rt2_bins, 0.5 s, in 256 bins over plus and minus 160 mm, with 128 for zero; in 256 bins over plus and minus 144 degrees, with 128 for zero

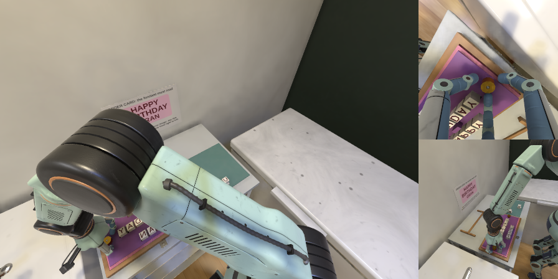R 365 372 865, 1 0 -100, 98 21 1, 41, tips 0 -29 146, 25 14 146, -25 14 147. Base. Camera 37 165 1544, 56 -39 -73, -57 -82 0

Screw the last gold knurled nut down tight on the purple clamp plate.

0 128 107 151 128 128 126 185 128 129 127 126 126 128 131 126 127 128 128 128
